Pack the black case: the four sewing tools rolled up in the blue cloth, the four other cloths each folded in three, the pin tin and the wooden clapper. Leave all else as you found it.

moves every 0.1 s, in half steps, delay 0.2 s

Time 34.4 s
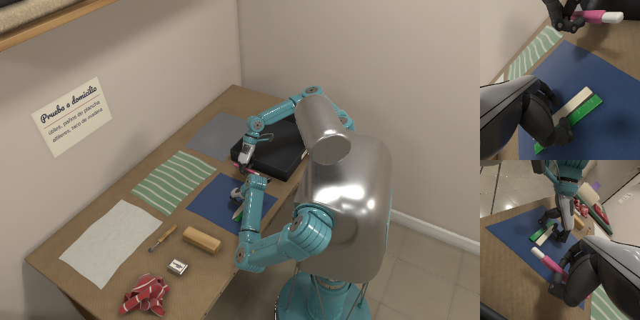C542 R492782540500600500442500418002t518534606i519557608m506544565e570720584 L485798502508599494581490442015t517475607i517432607m506457574e492768420

R500500500500518500500 L500468500t500501500i500499500
R500500500500518500500e508490503 L500468500t500501500i500499500
R500500500500520500500 L495472497
R500498500500520500500 L487474494
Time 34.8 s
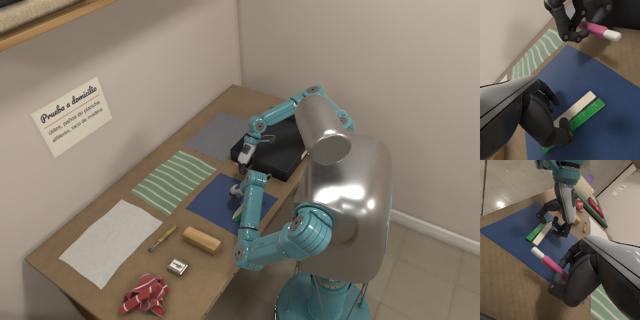C542 R492782540500600500434500425002t518534606i519557608m506544565e572719584 L485792502508599494581490442017t517476607i517431608m506457574e491767422

R500500500500522500500 L473476487501500503500e478486490
R499500497500524500500 L458476480502500504500e459474475
R500500493502524501500 L444476472502500504500e441460459
R501500488502526501500 L431478466502500504500e439456450
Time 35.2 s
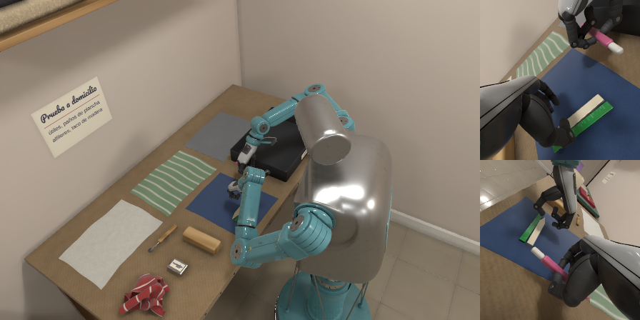C542 R492782540500600500423500436002t518534606i519557608m506544565e573718584 L483786500508600495581491442018t517476607i517430608m506457574e488765422

R500502486500530500500 L423478461504500505500e454466446
R501502481498532499500 L415478458504500505500
R501500477500532500500 L413482457504500505500
R502502472500534500500 L411486457504500505500
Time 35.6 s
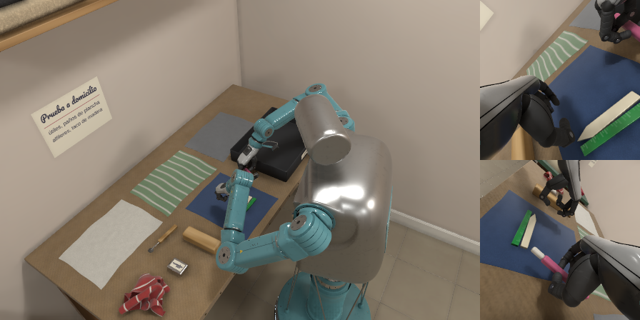C542 R492783538500600500412500452002t518534606i519557608m506544565e574718585 L469781494504600497581495442018t517476607i517430608m506457574e477757413

R500502471500536500500 L414488460504500505500
R501502469500536500500 L419492463e493490464
R500502467500536500500 L422496465
R500502467500536500500 L424502466
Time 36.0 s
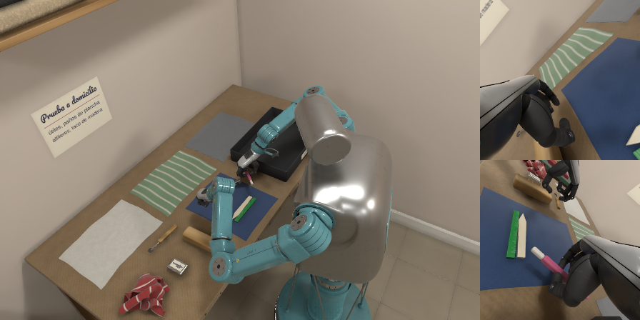C542 R493783532500600500403500475002t518534606i519557608m506544565e572721584 L450778485501600500581499442018t517476607i517430608m506457574e472753401

R500504464500536500500 L421506467
R500502464500536500500 L417508466500502500500
R500502464500536500500e446524476 L414510467501504503500
R501504462500534500500e442524471 L417512469
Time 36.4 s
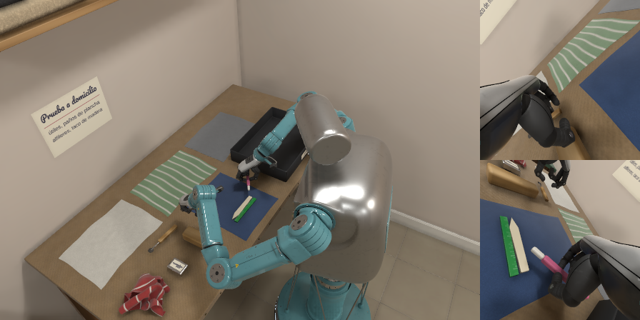C542 R493784525500600500400500501002t518534606i519557608m506544565e564726581 L433778478501600500581499442018t517476607i517430608m506457574e471751396

R498504463500532500500 L423514471500502500500
R498504463500530500500 L431514474500502500500
R499504466502528501500 L444516480
R499504466502524501500 L459514485502502501500
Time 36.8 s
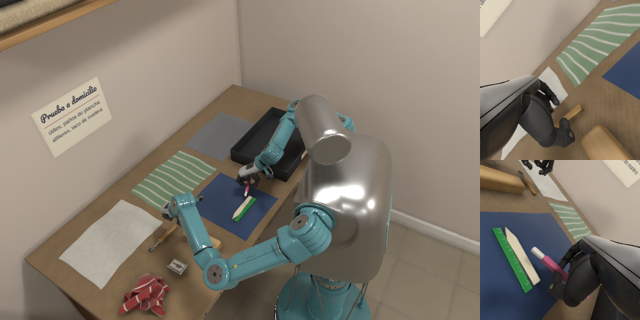C542 R493784517500600499403500526002t518534606i519557608m506544565e553732576 L416781472500600500580499440018t517476607i517430608m506457574e469747394

R497504469500522500500 L475514491
R497506472499520497500 L486516496
R496506473501516498500 L494518498
R495506475500512500500 L498520499
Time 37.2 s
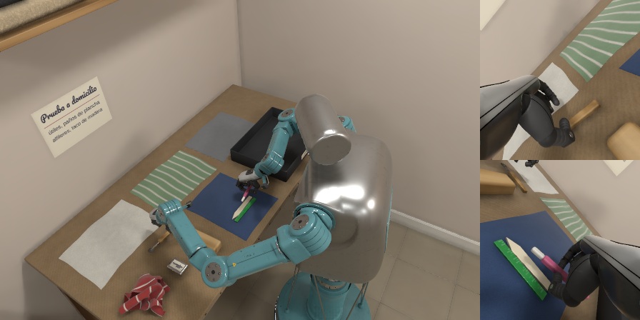C542 R492785510499600500410499544002t518534606i519557608m506544565e543738568 L406784468500600500579500439018t517476607i517430608m506457574e468745395

R496506478500510500500e476508475 L498520499
R496508481500508500500 L497520501
R493512481500506500500 L497518501
R493516481500504500500 L498518499
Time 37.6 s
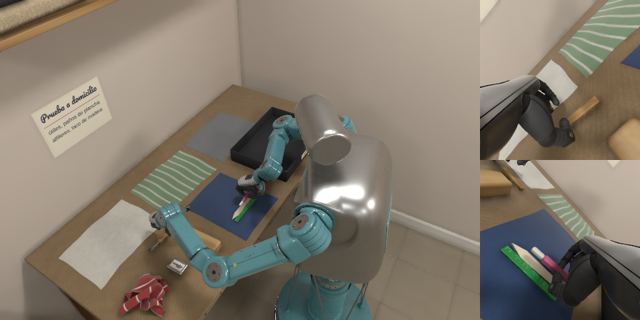C542 R491786505500600500415500553002t518534606i519557608m506544565e537741561 L405788468500600500579500439018t517476607i517430608m506457574e468747396

R493518481500504500500 L498516499
R495520482500504500500 L498512499
R494522484500504500500 L498508499
R494520487
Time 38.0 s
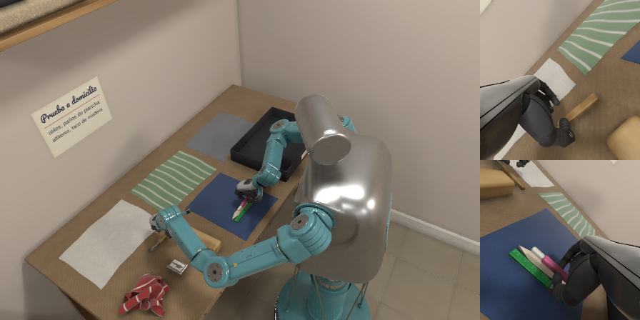C542 R490789501500600500417500556002t518534606i519557608m506544565e534744557 L405791468500600500579500439018t517476607i517430608m506457574e469748396

R494516487500502500500
R497512491500502500500
R497508493
R499504497
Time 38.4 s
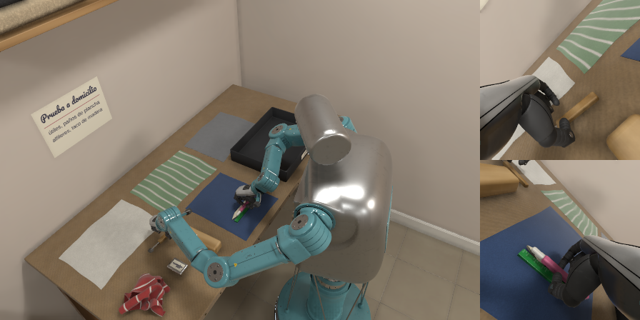C542 R488793498500600500418500558002t518534606i519557608m506544565e533746553 L405792468500600500579500439018t517476607i517430608m506457574e469748397

L500500500
R500500500
hold
L500504500
R500504500 L500510500
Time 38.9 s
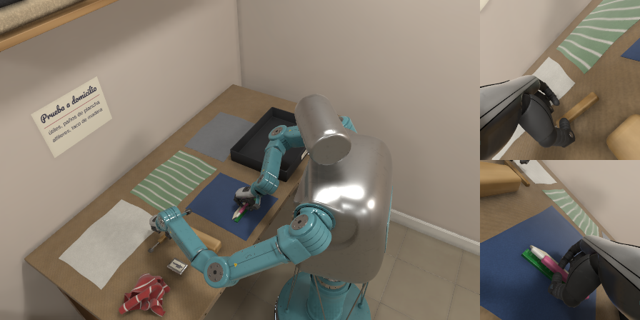C542 R488795497500600500419500558002t518534606i519557608m506544565e532747552 L405792468500600500579500439018t517476607i517430608m506457574e469748397

R500506500 L501518498
R500506500 L503522499
R500506500 L503524499
R500508500 L501524498
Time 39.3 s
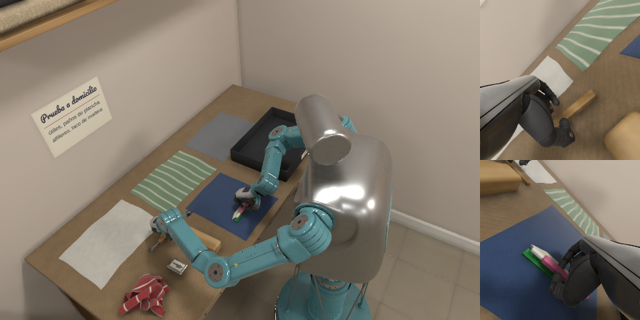C542 R488795497500600500419500558002t518534606i519557608m506544565e533748552 L405795468500600500579500439018t517476607i517430608m506457574e470749397

R500506500 L501520498
R500504500 L502514501
L500508500
R500502500 L500504500
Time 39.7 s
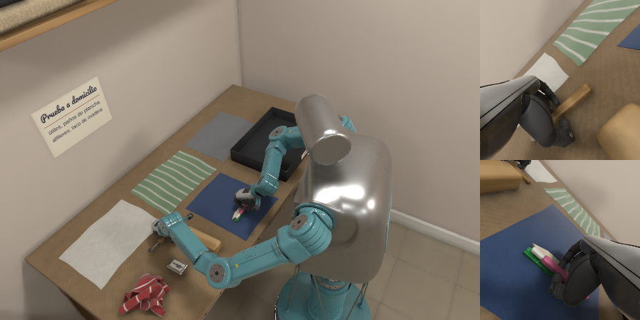C542 R488797497500600500419500558002t518534606i519557608m506544565e533748552 L405800467500600500579500439018t517476607i517430608m506457574e471750397

hold
Rt500502499i501496498 Lt500497500i500503500
Rt500501500i500499500 Lt500495500i500505500
Rt500499500i500501500 Lt501495500
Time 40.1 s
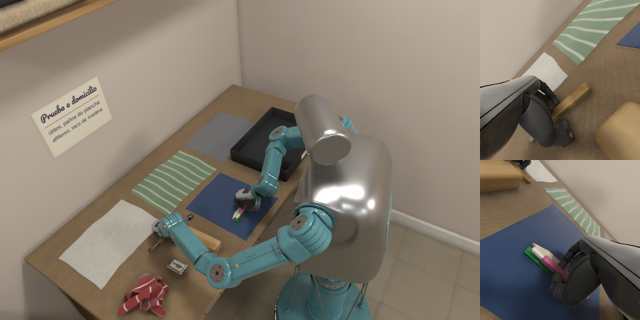C542 R488797497500600500419500558002t518534606i519557608m506544565e533748552 L405800467500600500579500439018t517476607i517430608m506457574e471751397

Rt500498500 Li501505500
Rt500498500i500502500 Li500505500
Rt500497500i500503500 Lt500499500i501505500
Rt500494501i499507499m500500502 Lt500498500i501505500
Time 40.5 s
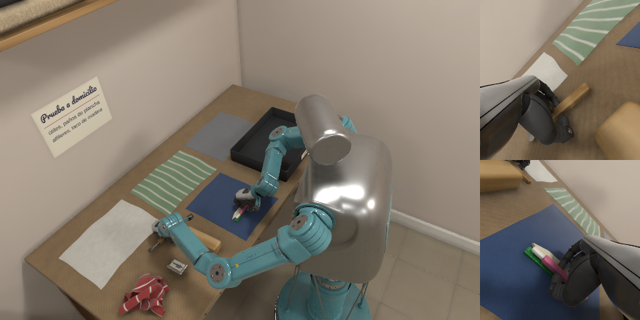C542 R488797497500600500419500558005t518532606i519559609m506544565e533748552 L405800467500600500579500439009t518471607i518436608m506457574e471751397

Rt499497500m500499505 Lt500497500i501505500
Rm500500506 Lt500500499i500501499
Rm500500506 Lt500498498i500502498m500500498
Rm500500504 Lt500497498m500500497
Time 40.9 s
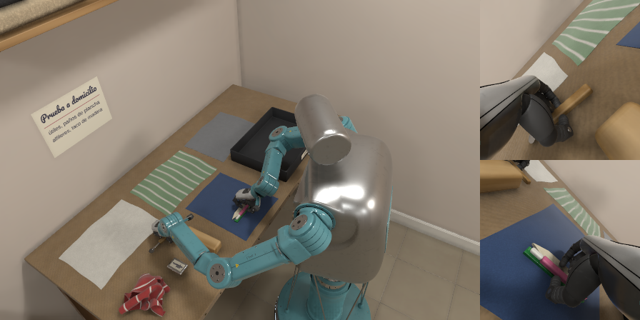C542 R488797497500600500419500558012t518527607i518565608m506544568e533748552 L405800467500600500579500439006t518470607i518440608m506457574e471751397

Rm500500503 Lt500496499i500503499m500500497
Li501504499m500500497
Lt500498499m500500497
Lm500500497
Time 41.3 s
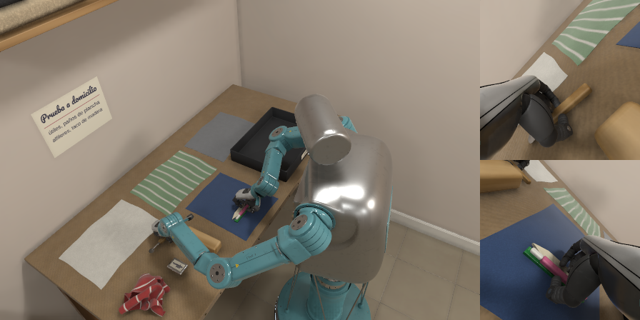C542 R488797497500600500419500558012t517528606i518566608m506544573e533748552 L405800467500600500579500439006t518469606i518439608m507456571e471751397

Lm500500497
hold
Lm500500497
hold
hold
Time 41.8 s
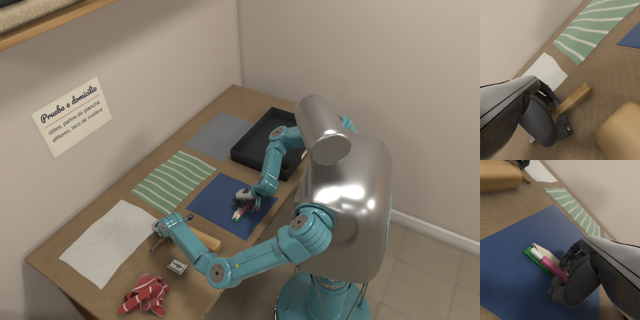C542 R488797497500600500419500558012t517528606i518566608m506544574e533748552 L405800467500600500579500439005t518468606i518440608m507456567e471751397

R500490500t499497500i499502500 L500496500
R500478500i499503500e492488502 L500492500
R500470500t499495500i499505500e489484502 L500486500
R500466500t500498500i500502500e489484502 L500484500
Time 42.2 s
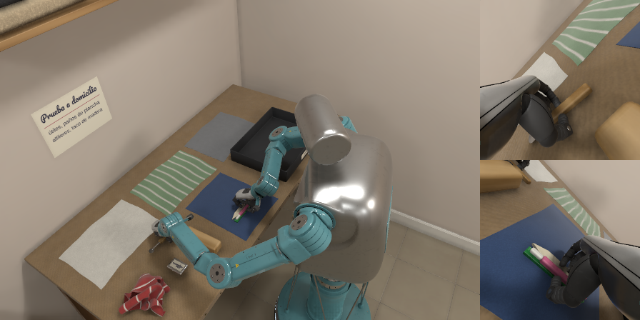C542 R488796497500600500419500558013t517527606i518567608m506544574e533748552 L405800467500600500579500439005t518468606i518439608m507456565e471751397

R500468500t500495500i499505500 L500482500
R499470502t500498500i500503500 L500480500
R503474509t499495500i499505500 L500480500
R507476519t500498500i500502500 L500480500
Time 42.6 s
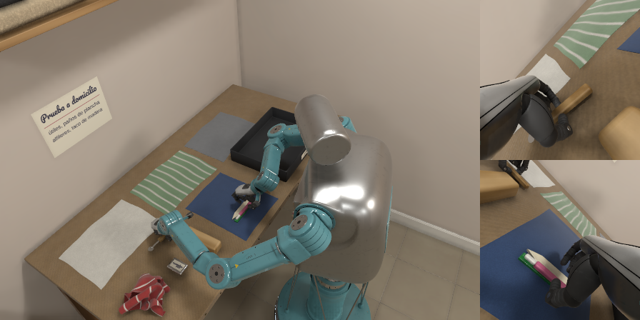C542 R488790497500600500419500558020t516522606i517571608m506544574e531745552 L405797467500600500579500439005t518468606i518439608m507456565e470750396

R510478535t499495501i499505500 L504478501
R515480550t500497501i500503500 L511474502
R521482567t499495503i499505503 L518470505e496490488
R524482576t500499501i500501501 L526468508
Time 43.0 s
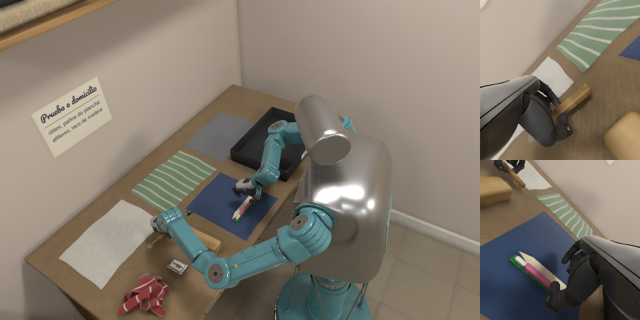C542 R489784501500600500419500558027t516518607i516576608m506544574e533742556 L406793467500600500579500439005t518468606i518439608m507456565e470749396

R525484581t499496504i499504505e567466566 L532466507
R526484584t500497504e573462563 L536468507
R526484584t500496506i500505507e581462559 L534470506
R527486583t500498503i500502503e587464550 L532472507
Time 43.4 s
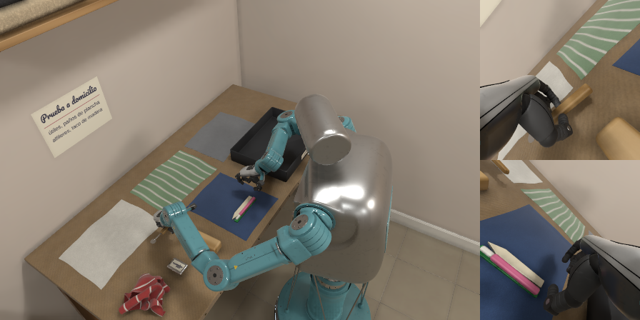C542 R494781517500600500419500558033t515514609i515580611m506544574e545737569 L411786469500600500579500439005t518468606i518439608m507456565e469748393

R524488576t500496506i500503506e583466541 L527476506
R521490569t500499503i500501503e577472529 L521482504
R516492556t500495507i500504506e561474521
R514494540t500497505 L502496501
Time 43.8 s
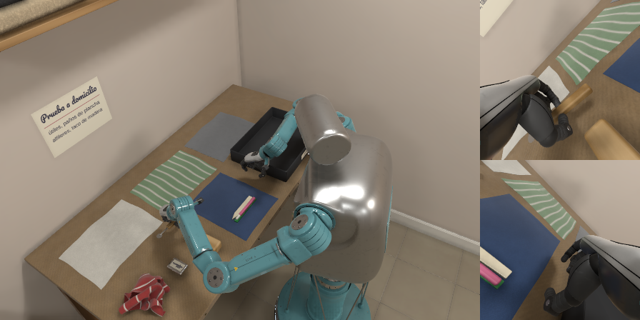C542 R500778534500600500418500558041t515509616i515586618m506544574e562729580 L418780470500600500579500439005t518468606i518439608m507456565e469747391

R507496522
L500500500
R499500502t500499501
hold
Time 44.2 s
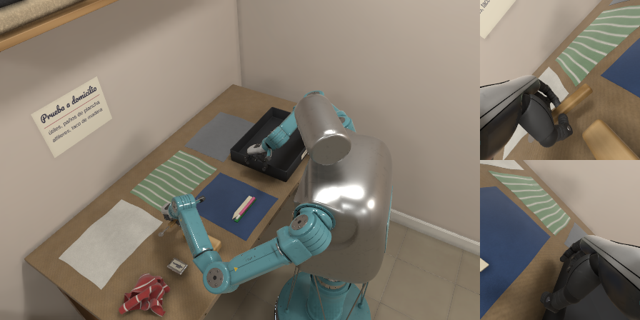C542 R503776543500600500418500558047t515505623i515590623m506544574e573725583 L419779470500600500579500439005t518468606i518439608m507456565e469747391

Rt500499500 L503500502
L521500509498500499500
L539502517
L555504522497498498500
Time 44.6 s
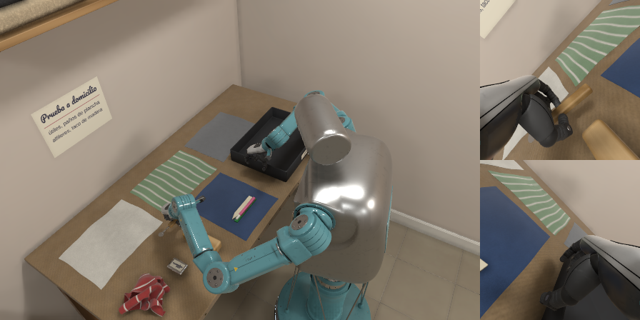C542 R503776543500600500419500558048t515504624i515590624m506544574e573725583 L419779470500600500579500439005t518468606i518439608m507456565e469747391

L566504524496498495500
L573504527496498495500
L578504530498498496500
L582504533496498495500
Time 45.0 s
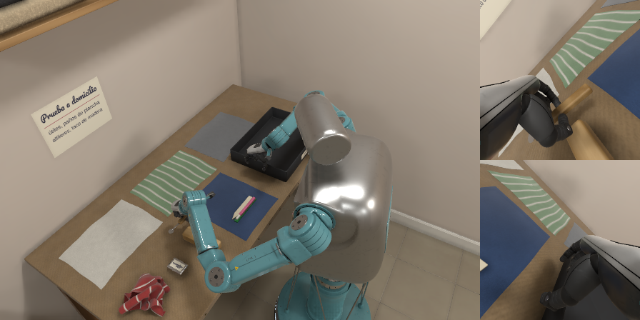C542 R503776543500600500419500558048t515504623i515590624m506544574e573725583 L430779474502600498580497439005t518468606i518439608m507456565e470750393

L585504535496498495500t500499499i500505497m500499500
L585506535496498495500
L582506535497498493500
L578506535496500492500
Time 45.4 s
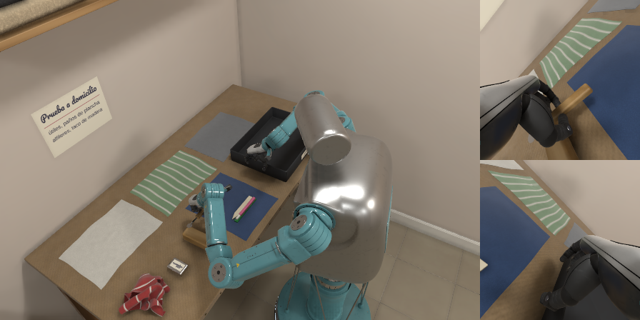C542 R503776543500600500419500558048t515504623i515590624m506544574e573725583 L447780481505600496580494441005t518468606i518439608m507456565e473754399

L572506533494500494500e512508544
L566508531496500495500e511506541
L557508530496500495500e511506541
L549512530496500495500e506498538
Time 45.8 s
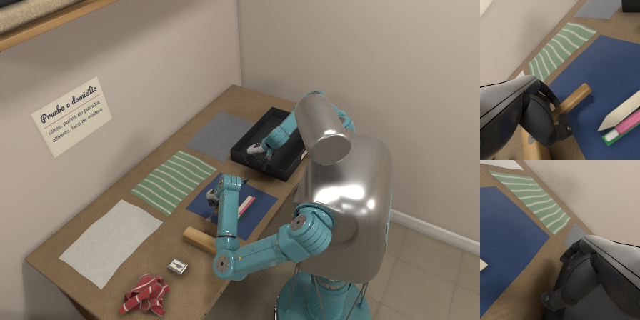C542 R503776543500600500419500558048t515504623i515590624m506544574e573725583 L464781488509599493581489442006t518469607i518440608m507455565e476757408

L543514533496500495500e500488536
L543516533497500493500e498484535
L541520532496500492500e498486535
L536524529496500492500e505494532
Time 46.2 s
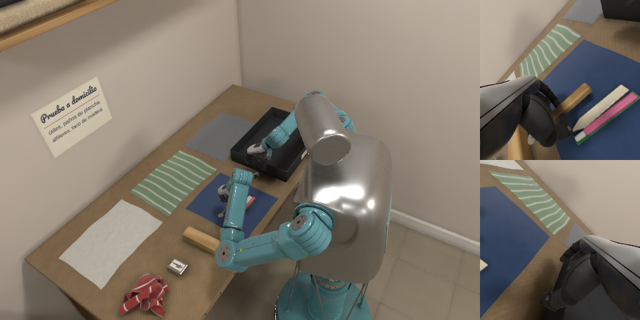C542 R503776543500600500419500558048t515504623i515590624m506544574e573725583 L475784494512599490580484442006t518469607i518440608m507455565e477756416

L530524527496500495500
L524522521498500496500
L517522511
L508520506
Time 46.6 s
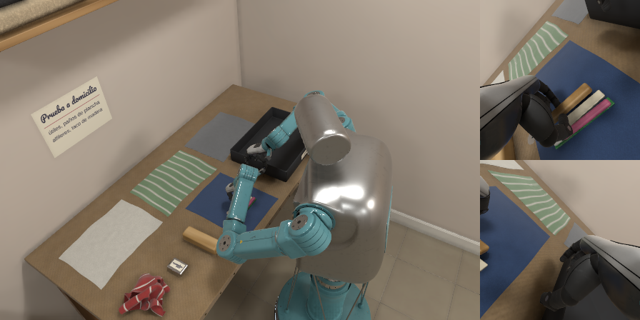C542 R503776543500600500419500558048t515504623i515590624m506544574e573725583 L483789500517598487579479443006t518469607i518440608m507455565e479755423

L502516501
L500516500
L501516498
L501512498
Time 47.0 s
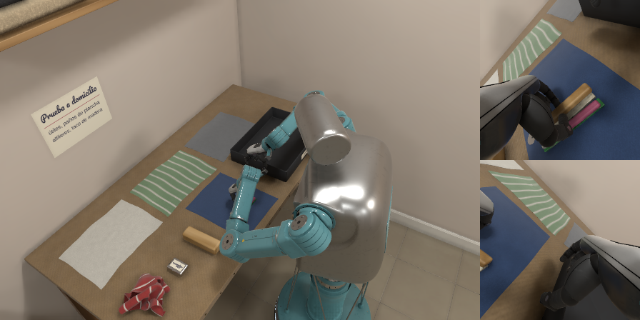C542 R503776543500600500419500558048t515504623i515590624m506544574e573725583 L486793502518597487579478443006t518469607i518440608m507455565e481757424

L500510500
hold
L500502500
hold
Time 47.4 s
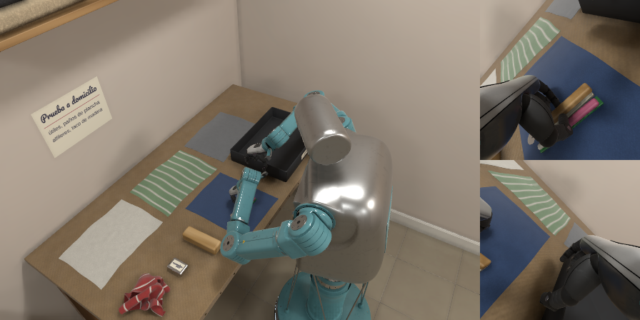C542 R503776543500600500419500558048t515504623i515590624m506544574e573725583 L486795502518597487579478443006t518469607i518440608m507455565e481758424

hold
Lt500499500i501503499
Lt499500500i500501500
Lt500501500i500499500
Lt500502500i500498500
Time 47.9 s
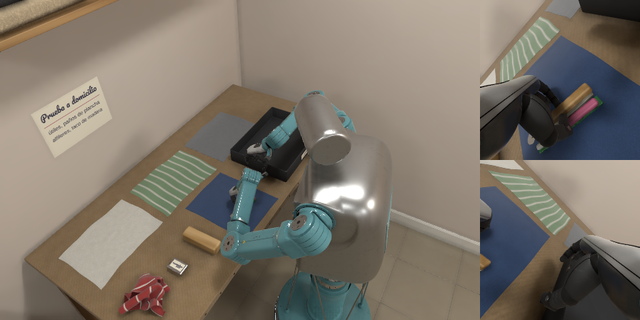C542 R503776543500600500419500558048t515504623i515590624m506544574e573725583 L486796502518597487579478443006t518469607i518440608m507455565e481758424

Lt500503500i500498499
Lt500504501i500497500
Lt500503500i499497500
Lt500501499i499497500m500500502
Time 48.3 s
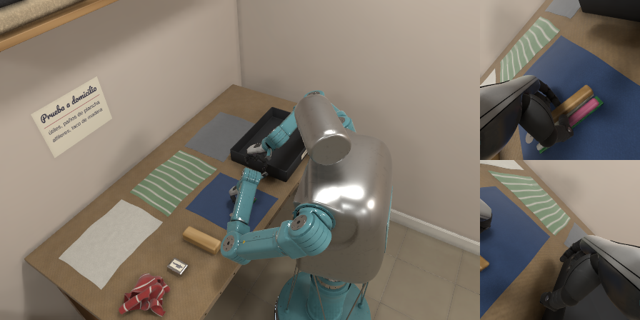C542 R503776543500600500419500558048t515504623i515590624m506544574e573725583 L486796502518597487579478443009t518471607i518438608m507455565e481758424

Lt500500499
hold
Lt500499500m500501504
Lm500501505
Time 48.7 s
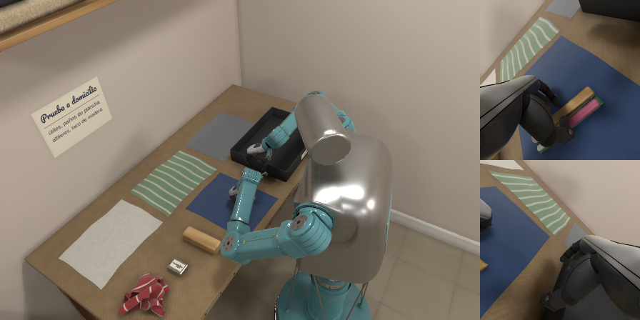C542 R503776543500600500419500558048t515504623i515590624m506544574e573725583 L486796502518597487579478443013t518473606i517434608m507455566e481758424

Lt499499500m500500505
L500494500t499502500i500497500m500500504
L500484500
L500476500t499505500i499495500
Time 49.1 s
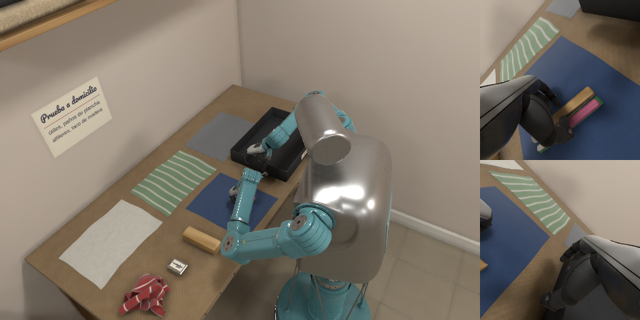C542 R503776543500600500419500558048t515504623i515590624m506544574e573725583 L486796502518597487579478443013t518473606i517434608m507456572e481758424

L500470500
L500468500t499505500i499496500m500500501e487480508
L500468500t500504500i500497500e478470507
L496472495t500504500i500496499e472466498
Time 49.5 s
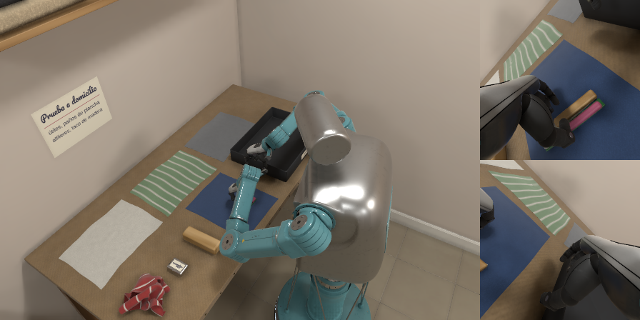C542 R503776543500600500419500558048t515504623i515590624m506544574e573725583 L486790502518597487579478443020t517477606i517428608m507457574e480756424

L491474484502500501500t500504500i500496499e470466487
L481474471504500505500t499504501i499496500e468472469
L472476455506500509500t499505503i499496503e473482451
L465478443507500512500t499505505i499496505e477492434
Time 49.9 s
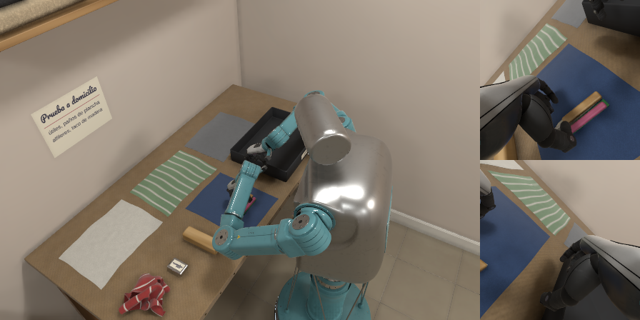C542 R503776543500600500419500558048t515504623i515590624m506544574e573725583 L484784500517598488580479443027t516482606i516424607m506457574e475750424

L459478435508500513500t499504505i499495507e478492421
L459480432508500513500t500504506i500495506
L459482432508500513500t500505507i500496507
L465486441508500513500t500503505i500497506
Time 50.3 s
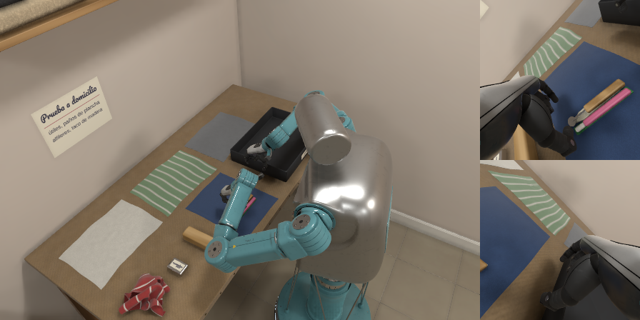C542 R503776543500600500419500558048t515504623i515590624m506544574e573725583 L476780488508599494581490442036t515488612i515417614m506457574e470747411

L472488452506500509500t500504508i500496507
L481492471504500505500
L492496487t500501503
Lt500501501
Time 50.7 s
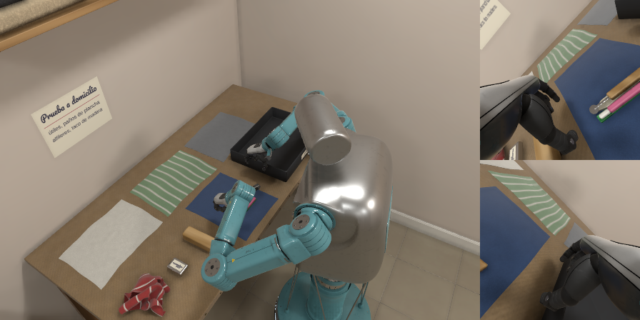C542 R503776543500600500419500558048t515504623i515590624m506544574e573725583 L469776476501600500581499442045t515494621i515411623m506457574e468745395

hold
hold
Lt500501500i500499500
Lt500504500i501495501m499499511
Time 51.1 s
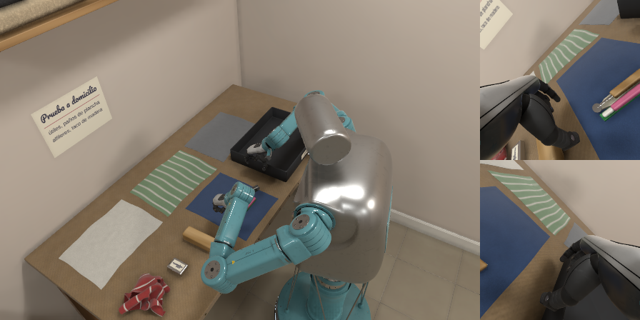C542 R503776543500600500419500558048t515504623i515590624m506544574e573725583 L468776476500600500581500442047t515495623i515411624m506457574e468745392

Lt500510501i504492502m498490532
Lt500513500i505487500m498462546
Lt500512499i505491499m499441536
Li503494499m500457518
Lm500476501
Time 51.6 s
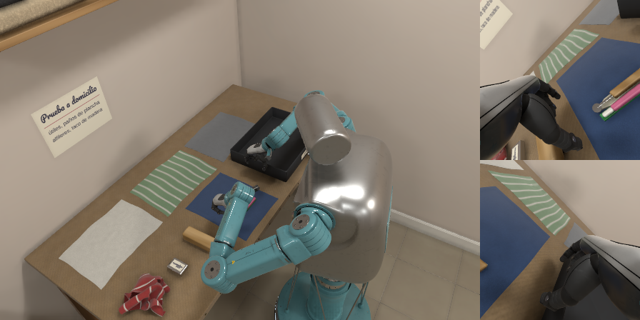C542 R503776543500600500419500558048t515504623i515590624m506544574e573725583 L468776476500600500581500442068t515505624i518400626m504445609e468745393

Lm500489499
hold
hold
hold
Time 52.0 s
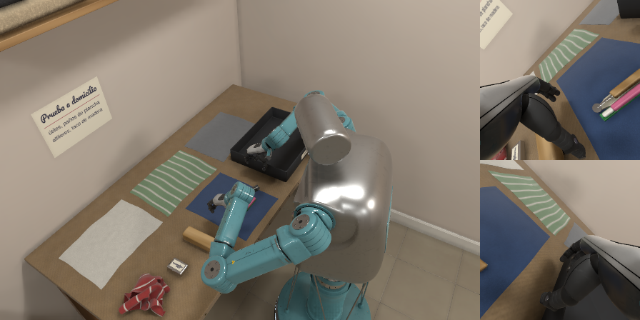C542 R503776543500600500419500558048t515504623i515590624m506544574e573725583 L468776476500600500581500442096t515512623i521394624m504398625e468745393

Rt500497501i501504501m499500508
Rt500491501i503507502m498509530
Rt500487500i505512501m498536546
Rt500488499i505511500m498559539
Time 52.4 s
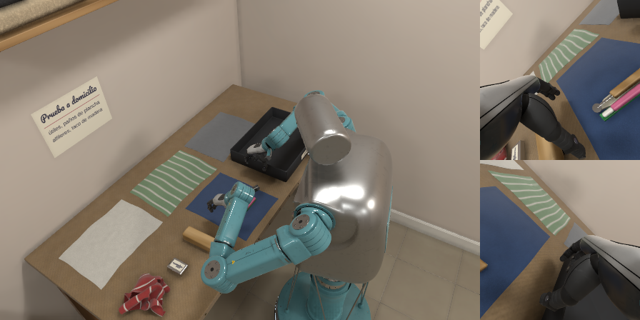C542 R503776543500600500419500558051t515502624i515593624m506543580e573725583 L468776476500600500581500442096t515512623i521394624m504394625e468745393

Ri503507499m500544520
Rm500525502
Rm500512499
hold
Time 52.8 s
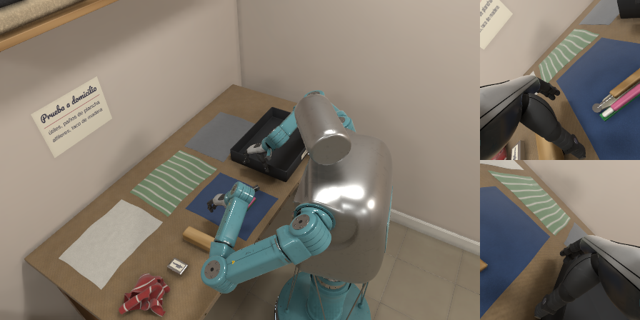C542 R503776543500600500419500558096t515488623i521605624m504597626e573725583 L468776476500600500581500442096t515512623i521394624m504394625e468745393

Rm500504500
L498500499
R496500499 L498500496500498500500 B500501498
R491500496500498500500 L497500493 B499502494
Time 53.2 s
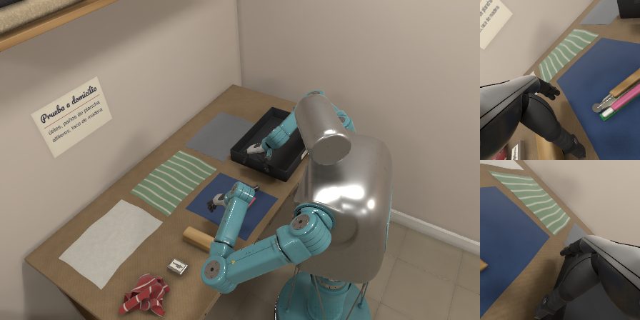C542 R503776543500600500419500558096t515488623i521605624m504606625e573725583 L468776476500600500581500442096t515512623i521394624m504394625e468745393

R486500496500496500500 L496500492500496500500 B498503490
R482500495500494500500 L495500489500494500500 B498503487
R477500495500494500500 L493500486500494500500 B498504485
R474500492500494500500 L491502484500492500500 B497505483
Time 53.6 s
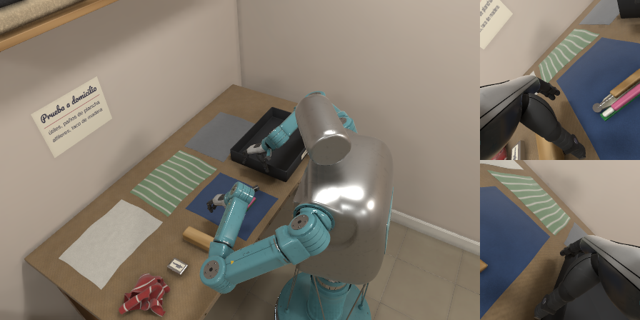C542 R503776543500600500419500558096t515488623i521605624m504606625e573725582 L468776476500600500581500442096t515512623i521394624m504394625e467745393

R472500491500492500500 L491500482500492500500 B497506480
R471500490500490500500 L491500482500492500500 B497507479
R469500492499490502500 L491500482500492500500 B497507478
R468500491499492502500 L491500482500490500500 B496506478
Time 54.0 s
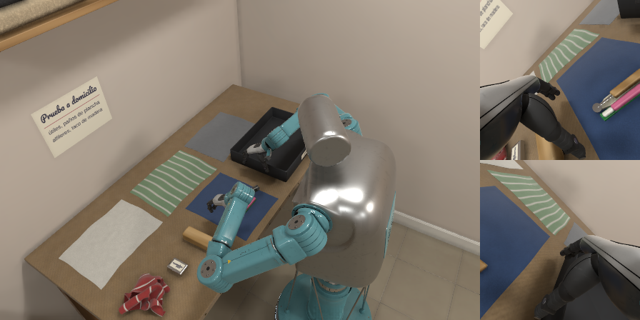C542 R503776543500600500419500558096t515488623i521605624m504606625e576726579 L468776476500600500581500442096t515512623i521394624m504394625e465745393

R471500490500492500500 L491498482500490500500 B496506479
R474500492500492500500 L492500483499492502500e496492488 B497506481
R474500492502492501500 L491502484500494500500 B498505482
R477500495500494500500 L492500487500494500500 B498504484
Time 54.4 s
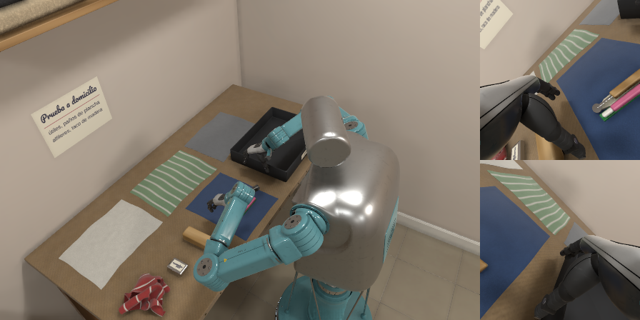C542 R503776543500600500419500558096t515488623i521605624m504606625e580727575 L468776476500600500581500442096t515512623i521394624m504394625e462745395

R483500496500494500500 L495500489500494500500 B498504487
R488500497 L496500492500496500500 B498503491
R491500496 L496500495 B499502494
hold
